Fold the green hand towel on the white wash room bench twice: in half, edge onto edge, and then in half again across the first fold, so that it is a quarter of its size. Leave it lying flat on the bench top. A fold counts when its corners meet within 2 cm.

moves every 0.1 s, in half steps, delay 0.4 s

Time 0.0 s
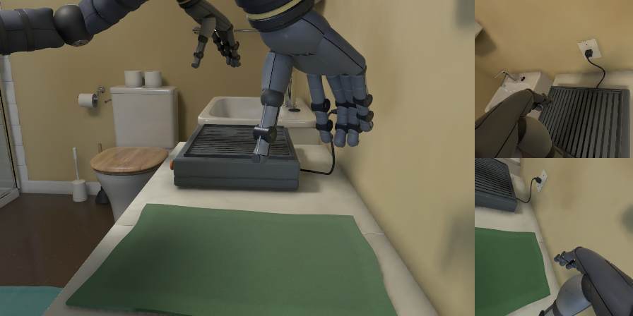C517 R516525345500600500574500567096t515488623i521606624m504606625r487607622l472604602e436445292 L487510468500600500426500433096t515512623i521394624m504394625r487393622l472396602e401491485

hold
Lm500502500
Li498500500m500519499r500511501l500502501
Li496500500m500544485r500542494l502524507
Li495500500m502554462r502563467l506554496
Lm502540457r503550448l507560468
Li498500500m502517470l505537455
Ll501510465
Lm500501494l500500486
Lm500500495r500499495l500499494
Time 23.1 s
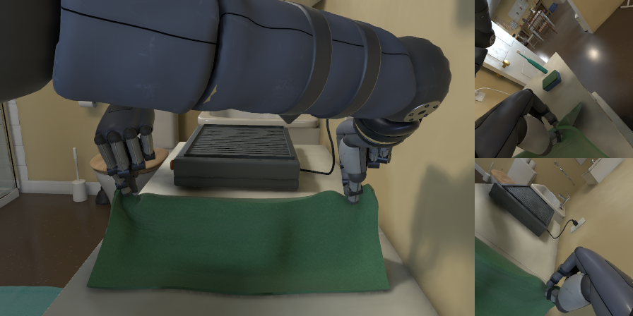C517 R539545369511595528506471595000t514534624i517548625m506545563r490543556l478542551e468495293 L460546372516598489504511599000t514467624i517452624m506455563r490457556l478458551e405507461

L500494500t505466485i506528484
hold
Lt505466485i506529483
hold
Lt505465485
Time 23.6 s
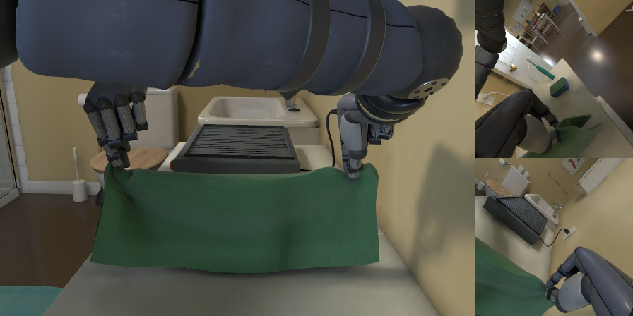C517 R538539369511594533506467594000t514534624i517548625m506545563r490543556l478542551e467493291 L459539371516598488503512599000t514467624i517452624m506455563r490457556l478458551e408500463

hold
Lt505465484
hold
hold
hold
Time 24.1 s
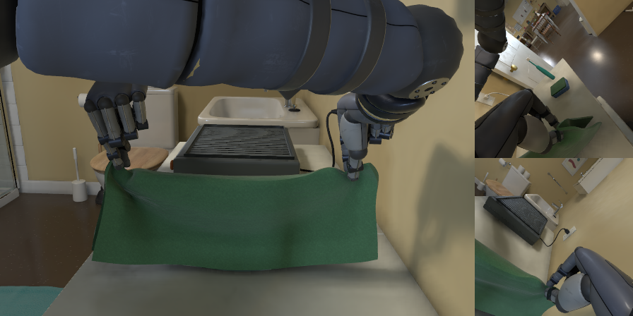C517 R538539369511594532506467594000t514534624i517548625m506545563r490543556l478542551e467493291 L459539371516598488503512599000t514467625i517452625m506455563r490457556l478458551e408500463

hold
hold
hold
hold
hold
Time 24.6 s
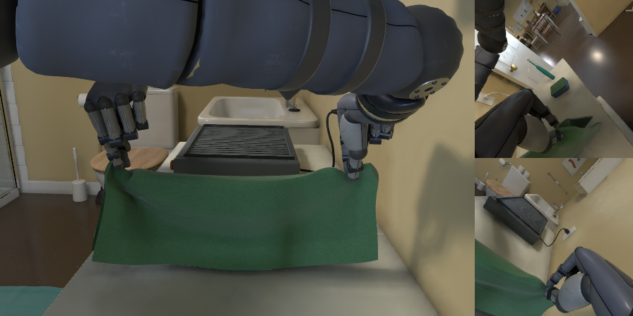C517 R538539369511594532506467594000t514534624i517548625m506545563r490543556l478542551e467493291 L459539371516598488503512599000t514467625i517452625m506455563r490457556l478458551e408500463

hold
hold
hold
hold
hold
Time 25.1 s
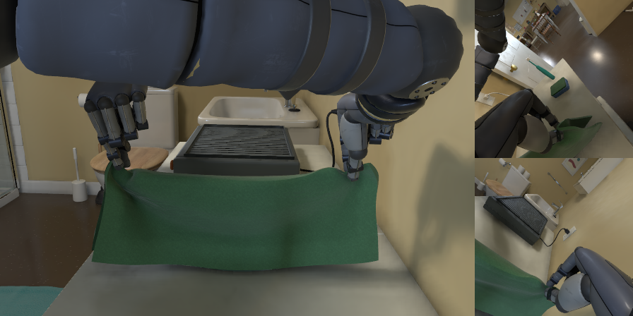C517 R538539369511594532506467594000t514534624i517548625m506545563r490543556l478542551e467493291 L459539371516598488503512599000t514467625i517452625m506455563r490457556l478458551e408500463

hold
hold
hold
hold
R500504516496500500500 L500504518
R501508536492500502500 L499510536498500500500
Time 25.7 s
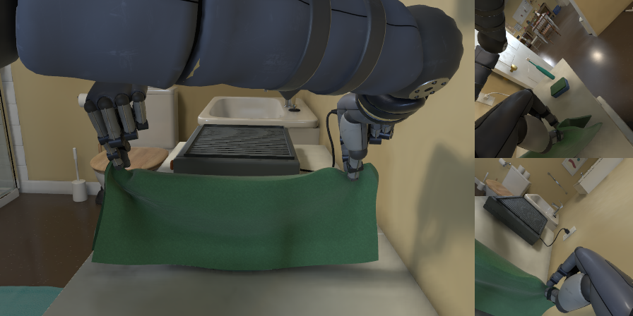C517 R538539369511594532506467594000t514534624i517548625m506545563r490543556l478542551e467493291 L459539371516598488503512599000t514467625i517452625m506455563r490457556l478458551e408500463

R501514560488500502500 L501516558496500502500
R501522574484500500500 L501522572496500502500i506530482
R501530582480502500500 L501532578496500500500e463512547
R503536582480502500500 L501538578494500500500e461512545
R503542580478502500500 L503546576494500500500t505464484e459522535
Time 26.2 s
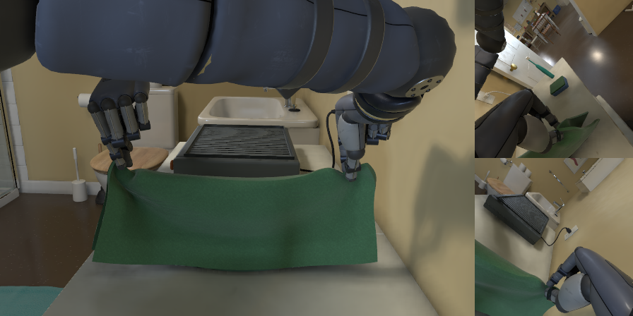C517 R538540372510595530507470595000t514534624i517548625m506545563r490543556l478542551e469492292 L459540374517598487503512599000t514467625i517452625m506455563r490457556l478458551e406501466

R501550576478502500500 L501554572494500500500e460530525
R501556570476500500500 L501558568494502502500
R501560566476500500500 L501562564494502502500i506531481
R503558564476502500500 L501562560494500500500
R501556558478502498500 L501558556496500500500
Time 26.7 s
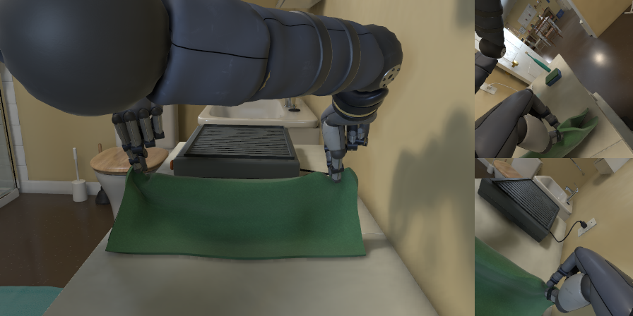C517 R539551394509599509508490599000t514534624i517548625m506545563r490543556l478542551e480502313 L460551396516597482503518598000t514466625i517452625m506455563r490457556l478458551e394508479

R501546552482500498500 L501548550496500500500
R501538544484500500500 L501536542496500500500
R499522536490500500500 L499522534
R500512526494500500500t505531486i507469481 L500512526i506530482
R500504514t503523491i504479489m500499503r500499502l500499501 L500504514500500500500t504474489i504520489m500500502r500501502l500501501
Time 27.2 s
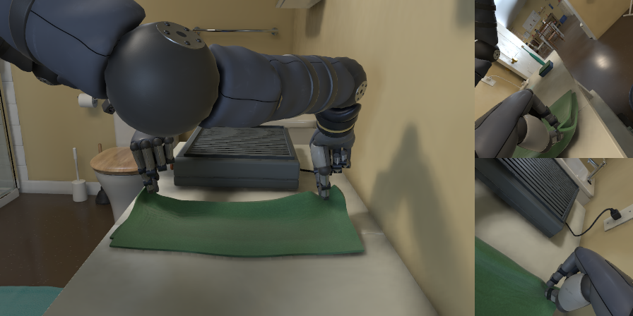C517 R539567411509599488509511599000t514534624i517548625m506545563r490543556l478542551e484509335 L460567413515596477504523597000t514466625i517452625m506455563r490457556l478458551e386516480

Rt502506498i500504500m500499506r500499504l501499503 Lt502493497i499496500m500500506r500503506l501502505
R500498500t501494500i498518501m500498508r500497507l501498507 Lt501506500i497481502m500503509r500502508l500501506
Rt501491501i497521501m500499508r500498507l500499504 Lt502509500i498480501m500501508r500501507l501501507
Rt501490501i498517499m500500503r500499505 Lt501510500i498483499m500500506
Rt500495500i499505499m500500502l500500502 Lt500505500i500495499m500500502r500500502
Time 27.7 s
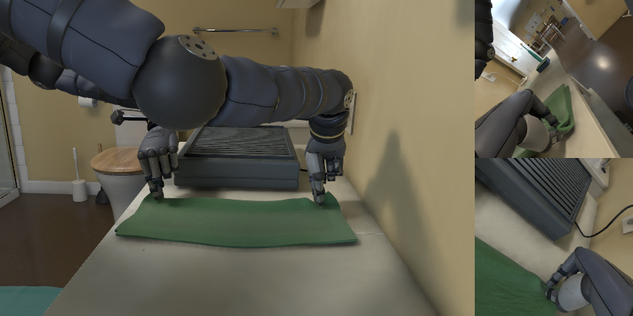C517 R539571418509598481509519598000t514534624i517549625m506544564r490542557l478541551e485510344 L460571420516595475504525597000t514466625i517451625m506455564r490457557l478459551e384517480

Rt500499500i500499500m500501502r500500502 Lt500501500m500500501r500501501
Li500502500
R500500500498500500500l500500501
Li500501500
hold
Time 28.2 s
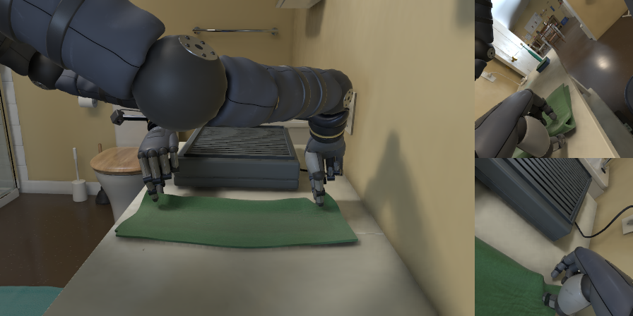C517 R539571418509598481509518598016t515526624i515570625m506543572r490540565l478540557e485510344 L460571420515596475504525597016t515474624i515431625m506457574r490459565l479461559e384517480

hold
R500478502t500492500i500508500l501499501 L500478506t500509500i500491500
R500456506502502500500t500488500i500511500 L500456512t500512500i500489500e500478524
R500442504504512498500t500490500 L498438520t500510500e500468532
R498442502506524496500 L496432524i500496500
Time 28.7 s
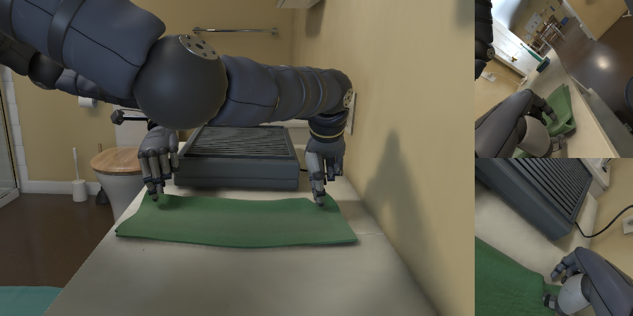C517 R539571418509598480509519598015t515526624i515568626m506544574r490540566l478540559e485510344 L460571420515596475504525597015t515474624i515432625m506457574r490460566l479461559e384517480

R500450496508532496500 L496440528502500502500
R500464492510534496500 L496452528
R500476488510534498500 L496462530502500502500
R500482488508534498500 L496466532502500502500
R500488486508536498500 L493472534502500502500
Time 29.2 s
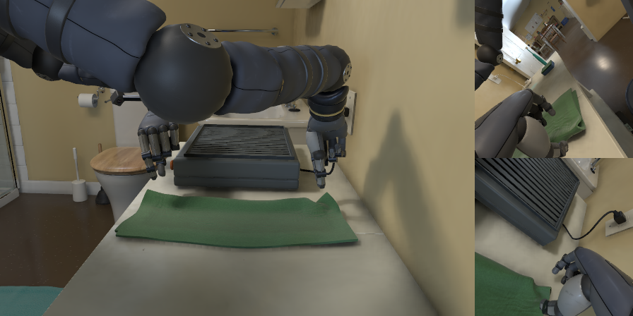C517 R540560419509598482518516597031t515515625i515579626m506544574r490540566l479539560e486507340 L460559424516596475504525597031t515485624i515421625m506457574r490460566l479461559e384511486

R500490482510536498500 L493474534502500502500
R500494482510536498500 L493478534504500502500
R502496480508536498500 L493478534
R500500480508534500500 L493480534e492478518
R500502480508534500500 L493484536502500502500e492480516
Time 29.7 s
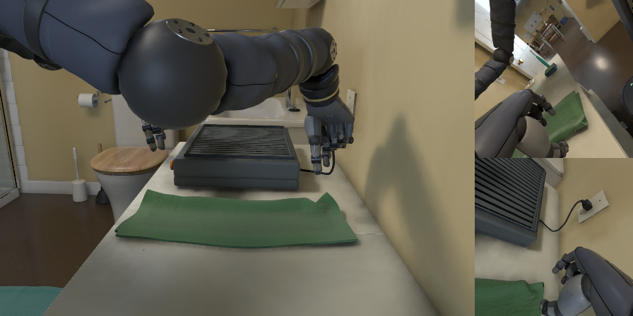C517 R540553416507599488549507587032t515515625i515579626m506544574r490540566l479539560e485507332 L459549432514596477503523597032t515486624i515421625m506457574r490460566l479461559e382505491

R500504480508536500500 L493486536504500502500
R500504480508536500500 L493486534
R500504482508536500500 L494488532502500502500
R500506482506536502500e494506496 L494490530
R500508484506536502500 L496492528504500502500
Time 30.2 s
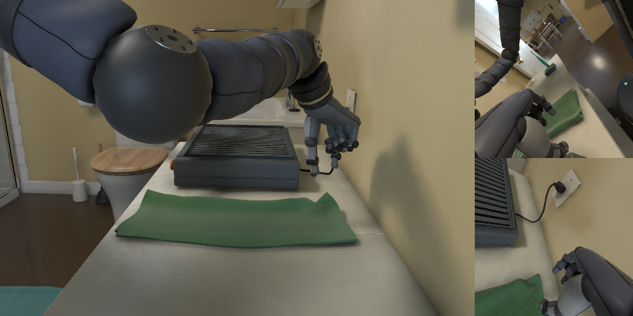C517 R540553411505600495575500567032t515515625i515579626m506544574r490540566l479539560e482509326 L457543442513597479503520598032t515486624i515421625m506457574r490460566l479461559e380501496

R502508484506536502500 L496494528
R500510486508536504500 L496498522502500502500
R500510488508534504500 L496500518502500502500
R500510492506532504500 L496502514
R500508494504532504500 L498504510502500502500
